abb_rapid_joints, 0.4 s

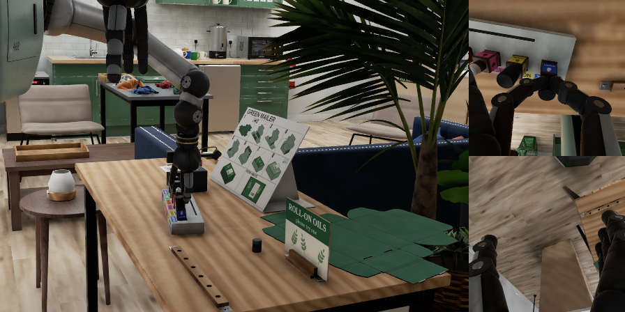R joints 165 55 -134 132 -84 42 63, 366 -303 498, 0 0 -100, 0 100 0, 126, tips 0 -75 145, 23 74 147, 0 74 147, -23 74 147. L joints 75 58 -103 103 -71 -17 -123, 442 359 100, -2 11 -99, 21 -97 -11, 0, tips 0 12 143, 23 -96 135, 0 -6 144, -23 -95 135. Torso joints 853. Base. Camera 487 -1164 566, 5 97 -22, 100 -5 3
T_ROB_R: MoveAbsJ [164.5,55.1,-133.9,131.6,-84.0,41.8,62.8], vmax, fine, tool0;
T_ROB_R: g_MoveTo 126.1;
T_ROB_R: Set_thumb [0.0,-75.3,145.1];
T_ROB_R: Set_index [23.0,73.7,146.7];
T_ROB_R: Set_middle [0.0,73.7,146.7];
T_ROB_R: Set_ring [-23.0,73.7,146.7];
T_ROB_L: MoveAbsJ [74.9,58.3,-103.3,103.3,-71.0,-17.4,-123.4], vmax, fine, tool0;
T_ROB_L: g_MoveTo 0.1;
T_ROB_L: Set_thumb [0.0,12.2,143.3];
T_ROB_L: Set_index [23.0,-96.0,134.9];
T_ROB_L: Set_middle [0.0,-5.6,144.0];
T_ROB_L: Set_ring [-23.0,-95.3,135.0];
Set_torso [853.3];
Set_base [0.0,0.0,0.0];

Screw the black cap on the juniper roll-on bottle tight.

T_ROB_R: MoveAbsJ [164.5,55.1,-133.9,131.5,-84.0,41.8,62.8], vmax, fine, tool0;
T_ROB_R: Set_index [23.0,73.6,146.8];
T_ROB_R: Set_middle [0.0,73.6,146.8];
T_ROB_R: Set_ring [-23.0,73.6,146.8];
T_ROB_L: MoveAbsJ [75.0,58.2,-103.2,103.1,-71.0,-17.2,-123.5], vmax, fine, tool0;
T_ROB_L: g_MoveTo 0.0;
T_ROB_L: Set_thumb [0.0,7.4,141.4];
T_ROB_L: Set_index [23.0,-101.3,130.1];
T_ROB_L: Set_middle [0.0,3.7,141.2];
T_ROB_L: Set_ring [-23.0,-100.6,130.9];
Set_base [0.0,0.1,0.0];
